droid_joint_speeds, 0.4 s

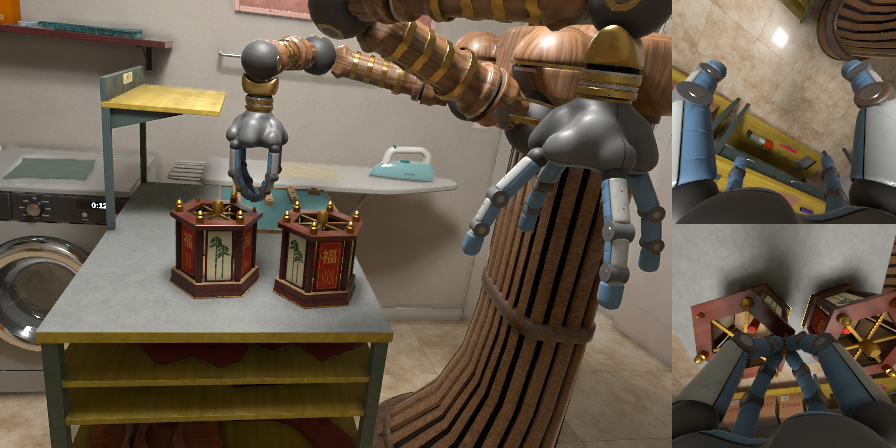R joints 11 99 -92 92 99 -87 -54, 635 118 218, 0 0 -100, -70 71 0, 11, tips 0 -15 178, 16 0 178, 0 15 178, -15 0 178. L joints 10 111 75 126 -115 -90 -49, 202 656 340, 0 0 -100, 0 -100 0, 195, tips 0 110 179, 110 0 179, 0 -110 179, -110 0 179. Torso joints 328. Base. Camera 512 1218 544, -6 -94 -33, -99 2 10

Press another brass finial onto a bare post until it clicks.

[0.01, 0.00, 0.00, 0.01, 0.00, 0.00, 0.00, 1.00, 0.000, 0.000, 0.000, 0.000, 0.000, 0.000, 0.000, 0.000, 0.000, 0.000, 0.000, 0.000, 0.00, 0.00, 0.00, 0.00, 0.00, 0.00, 0.00, 0.00, 0.000, 0.000, 0.000, 0.000, 0.000, 0.000, 0.000, 0.000, 0.000, 0.000, 0.000, 0.000, 0.000, 0.000, 0.000, 0.000]
